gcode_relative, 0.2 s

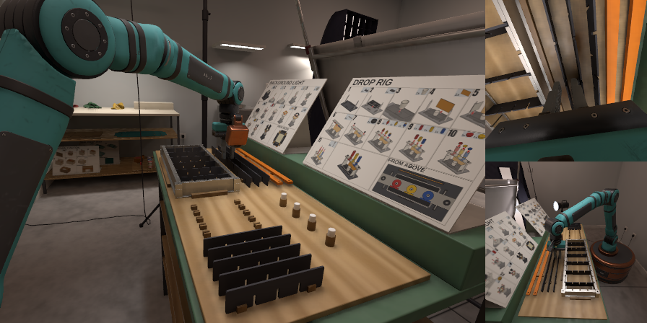R 760 444 58, 0 0 -100, 99 -17 0, 20. Camera 314 -360 299, 52 81 -27, 85 -53 5

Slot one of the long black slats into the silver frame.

G91 G1 X-0.1 Y0.1 Z-8.7 A-0.1 B-0.2 C-0.3 S20.0
